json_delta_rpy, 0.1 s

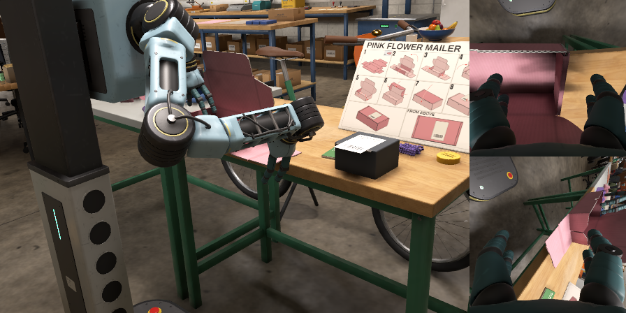R 262 -318 881, 27 74 -61, 32 53 79, 112, tips 18 -66 131, 19 67 130, -19 66 130, -19 -66 131. L 409 102 911, 13 -1 -99, 13 99 1, 112, tips 18 71 128, 19 -74 127, -19 -72 127, -19 72 128. Base. Camera -555 -1031 1282, 66 67 -35, 69 -72 -7

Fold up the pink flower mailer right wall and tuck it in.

{"right": {"position": {"x": 2.2, "y": -4.1, "z": -7.8}, "rotation": {"roll": -0.6, "pitch": -1.0, "yaw": 0.7}, "thumb": {"thumb_x": 0.0, "thumb_y": -1.0, "thumb_z": -0.5}, "middle": {"middle_x": 0.0, "middle_y": 1.5, "middle_z": 0.0}, "ring": {"ring_x": 0.0, "ring_y": -2.3, "ring_z": -0.1}}, "left": {"position": {"x": -1.1, "y": -7.5, "z": 0.2}, "grip": 0.97, "thumb": {"thumb_x": 0.0, "thumb_y": -3.6, "thumb_z": -0.1}, "index": {"index_x": 0.0, "index_y": 2.6, "index_z": 0.0}, "middle": {"middle_x": 0.0, "middle_y": 3.6, "middle_z": -0.2}, "ring": {"ring_x": 0.0, "ring_y": -3.6, "ring_z": -0.2}}}
